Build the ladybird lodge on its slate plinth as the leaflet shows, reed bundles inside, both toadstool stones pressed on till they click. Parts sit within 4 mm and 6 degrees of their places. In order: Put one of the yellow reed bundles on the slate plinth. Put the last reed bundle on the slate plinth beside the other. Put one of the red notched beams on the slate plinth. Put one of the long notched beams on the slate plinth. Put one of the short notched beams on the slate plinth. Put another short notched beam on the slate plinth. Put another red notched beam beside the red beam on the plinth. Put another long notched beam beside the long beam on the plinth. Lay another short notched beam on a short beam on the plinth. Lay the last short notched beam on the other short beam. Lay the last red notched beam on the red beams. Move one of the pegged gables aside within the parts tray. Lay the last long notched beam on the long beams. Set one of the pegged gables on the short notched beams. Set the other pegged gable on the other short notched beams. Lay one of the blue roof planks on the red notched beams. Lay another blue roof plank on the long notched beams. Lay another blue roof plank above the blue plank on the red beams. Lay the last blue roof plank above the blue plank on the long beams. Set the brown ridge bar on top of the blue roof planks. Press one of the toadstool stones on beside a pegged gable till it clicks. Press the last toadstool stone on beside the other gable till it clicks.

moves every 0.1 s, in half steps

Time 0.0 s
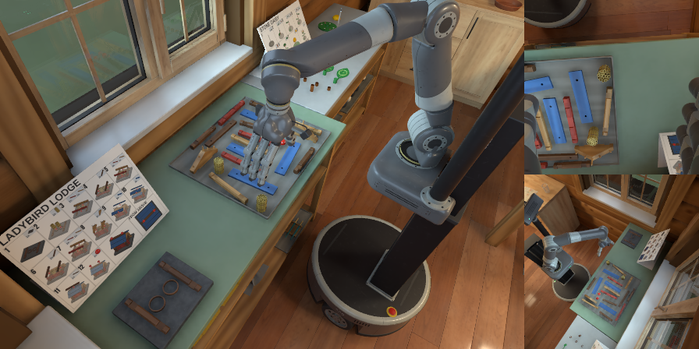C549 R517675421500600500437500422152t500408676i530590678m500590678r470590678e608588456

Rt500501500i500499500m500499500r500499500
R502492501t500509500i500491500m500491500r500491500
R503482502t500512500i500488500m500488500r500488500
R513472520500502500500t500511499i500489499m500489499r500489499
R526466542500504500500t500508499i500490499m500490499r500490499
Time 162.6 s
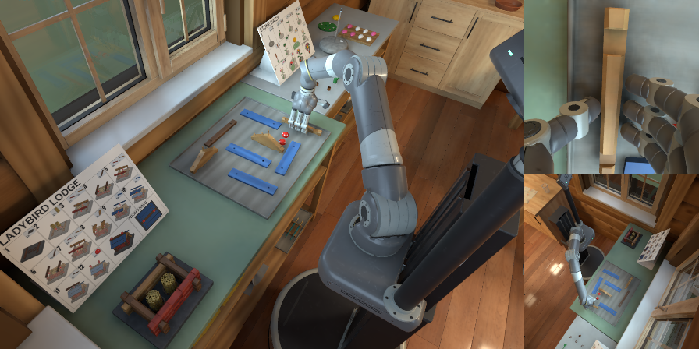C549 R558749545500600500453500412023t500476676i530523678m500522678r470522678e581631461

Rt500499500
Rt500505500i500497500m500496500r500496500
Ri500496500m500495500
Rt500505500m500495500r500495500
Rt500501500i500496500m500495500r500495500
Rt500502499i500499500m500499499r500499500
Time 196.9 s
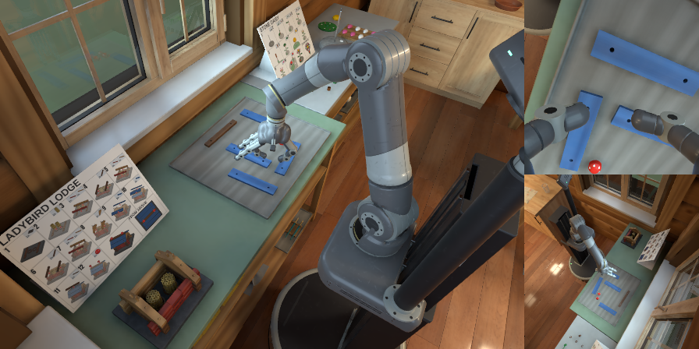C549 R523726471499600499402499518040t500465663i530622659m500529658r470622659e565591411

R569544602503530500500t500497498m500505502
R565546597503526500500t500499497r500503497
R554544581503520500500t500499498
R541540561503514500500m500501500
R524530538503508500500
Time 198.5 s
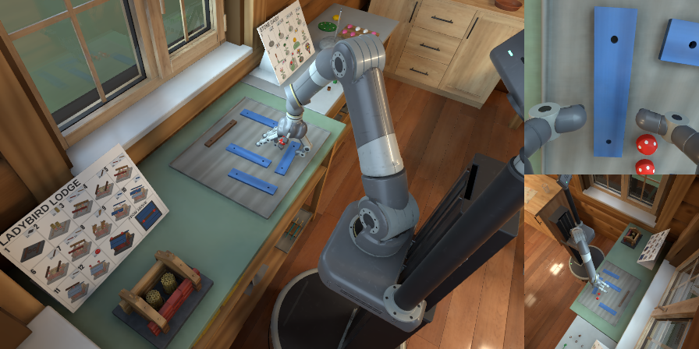C549 R541745497500600500409500541048t500463658i530625657m500534660r470622659e563603432

R500550500
R500544500
R500528500500500500500
R500512500
hold
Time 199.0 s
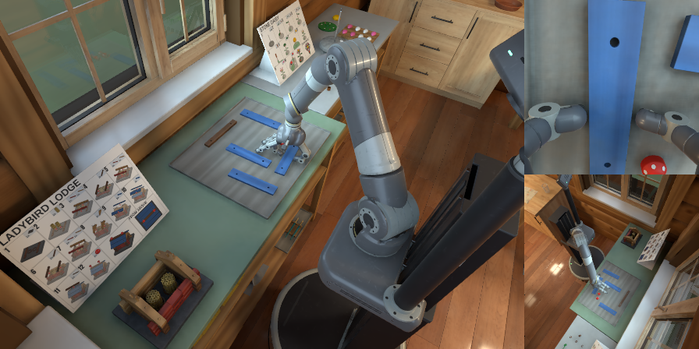C549 R541754497500600500409500541048t500463658i530625657m500534660r470622659e561608437

hold
Rt500504500m500496500r500502498
Rt500511500m500489500
Rt500501500i500499501m500498499
Rt500504500m500498500r500503497
Rt500502499m500497499r500503498
Rt500505498i500495505m500492498r500499500
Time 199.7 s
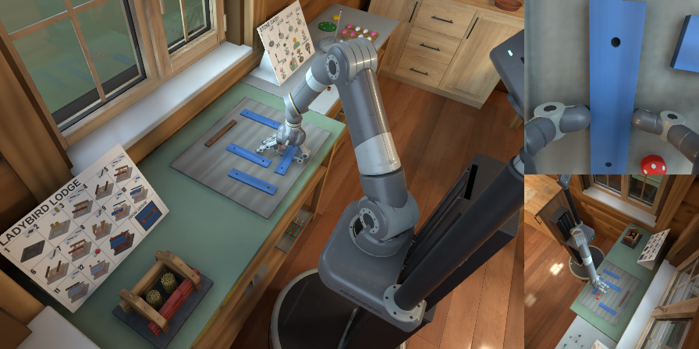C549 R541753497500600500409500541038t500468658i530624657m500530660r470622660e561608437

Rt500506497i500493506m500490496r500495504
Rt500506498i500493506r500492506
Rt500505499i500492506m500493498r500492506
Rt500503500i500492506m500496500r500492506
Rt500503499i500495503m500497500r500492505
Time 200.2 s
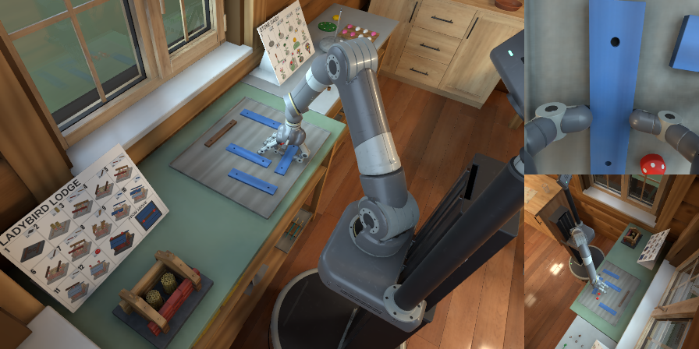C549 R541753497500600500409499541035t500469658i530615665m500527659r470614665e561608437

R501502498i500496502r500494504
R501494498
R500482497498500496500t500504499i500497502m500496499r500498501
R498464496
R494448491t500504499i500497502m500494498r500499501
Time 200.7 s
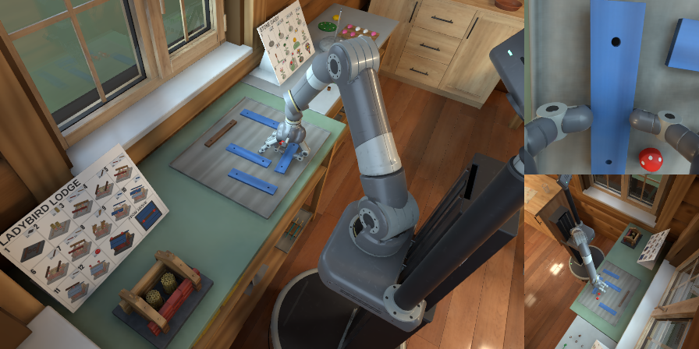C549 R540749496500600500409500541035t500470658i530610668m500528660r470609668e561605434

R484444468499500502500t500504499i500496503m500493498r500497502
R469446444500502503500t500505498i500494503m500492497r500495503
R455448416504502505500t500506498i500493504m500491497r500494503
R445450396504502505500i500494503m500490496r500493504
R440454387504502508500t500507497i500494503r500493504
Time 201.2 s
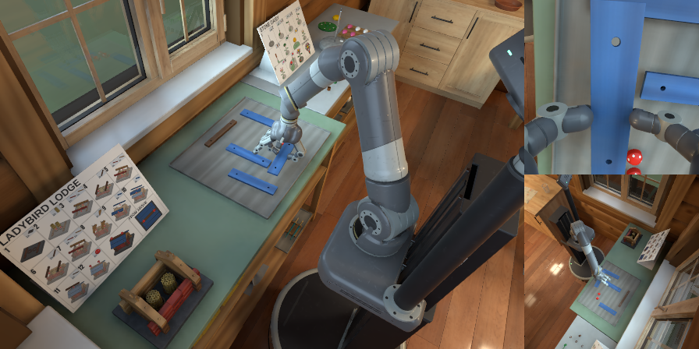C549 R531734478497600503409496542034t500470658i530603672m500528660r470603672e564593416

R438460386504502508500i500494503r500493503
R438464383504502508500
R438466380504502511500i500496502r500497502
R439470381504502511500
R439472381504504511500
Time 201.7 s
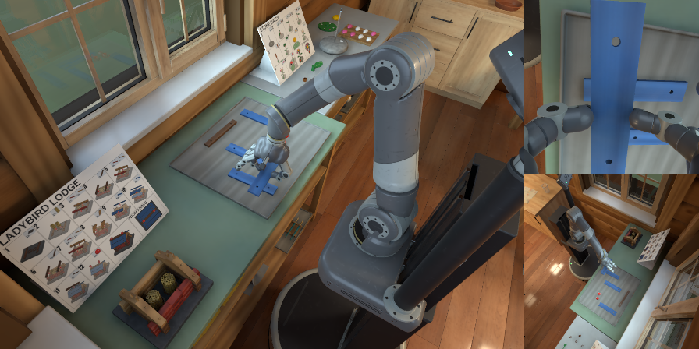C549 R514724446488599509411485544034t500470658i530596675m500528660r470597676e571584393

R438474380504504511500
R438474380506502512500
R438476380505502514500
R438480380503504512500
R438482380504504511500
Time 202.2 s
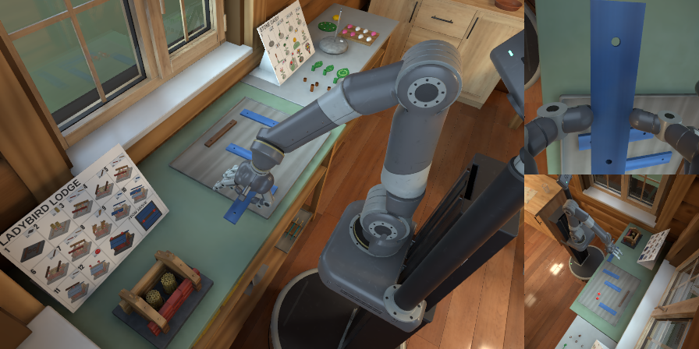C549 R497717413477596515415473545034t500470658i530596676m500528660r470596676e579581381

R436482379506502512500
R436484379505502514500
R436488379503504512500
R436492379503504512500
R436494379503502512500
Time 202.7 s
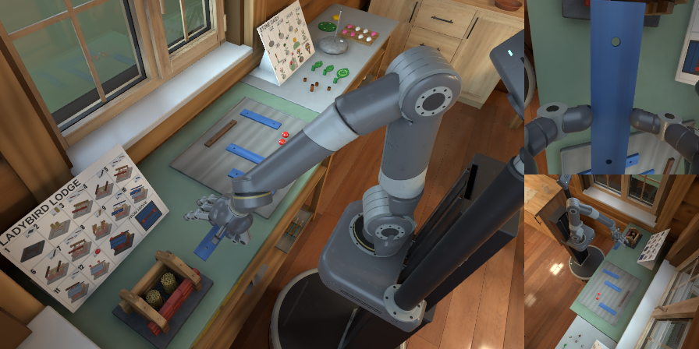C549 R479714380468592521420461546034t500470658i530596676m500528660r470596676e573582376

R437496377504502511500
R436502379504502511500
R436512382504502511500
R442520388503502510500
R453530407502500507500
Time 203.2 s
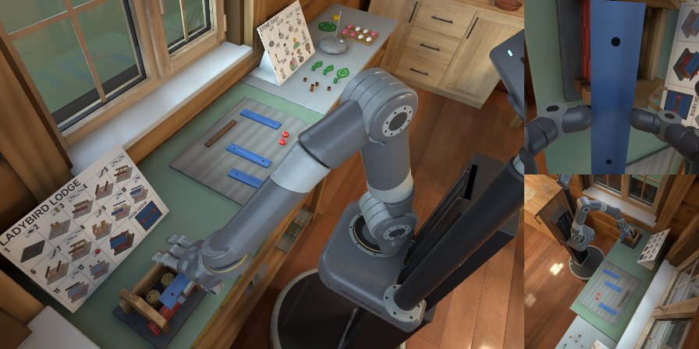C549 R462715347460588526425452546034t500470658i530596676m500528660r470596676e553589367

R466538432501500506500
R481536463
R492526487
R500514500
hold
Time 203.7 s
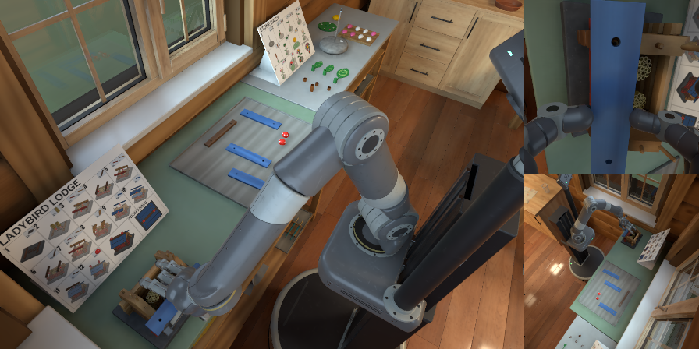C549 R457723337458587527426450546034t500470658i530596676m500528660r470596676e543594361

hold
hold
R498504506500498503500
R496510509502498504500
R496514509502498504500
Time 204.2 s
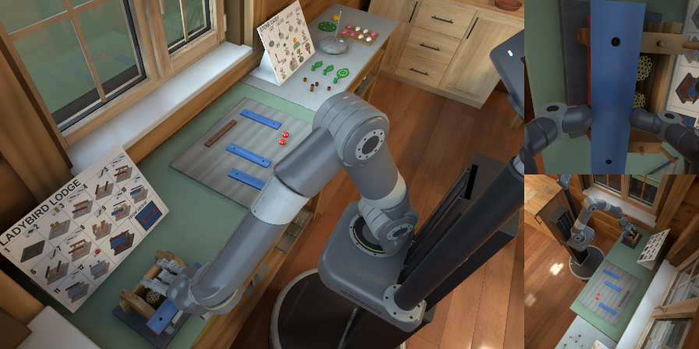C549 R456724338456586527427449545034t500470658i530596676m500528660r470596676e543594360

R494514505
R494514505
R494512505
hold
R500500500
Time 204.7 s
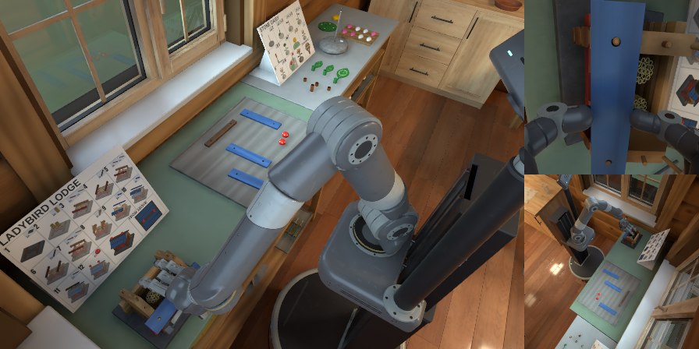C549 R455728339456585527427448544034t500470658i530596676m500528660r470596676e541596359

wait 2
Rt500505498m500492497
Rt500502499m500497499
Rt500499500m500501500
Rt500498500m500502500
Rt500496500m500504500
Rt500494500i500504498m500506500r500504498
Rt500494501i500515492m500506501r500516491
Ri500517491r500517490
